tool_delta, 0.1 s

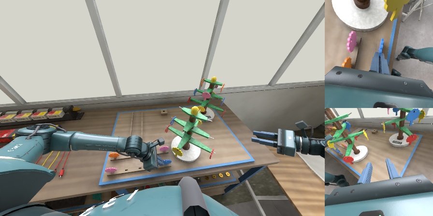R 452 442 316, -69 43 58, 65 0 76, 40. L -7 562 245, 50 86 7, 14 0 -99, 3. Base. Camera 617, 0 64 77, 100 0 0

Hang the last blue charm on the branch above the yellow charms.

L504500494500500500497 B500500500
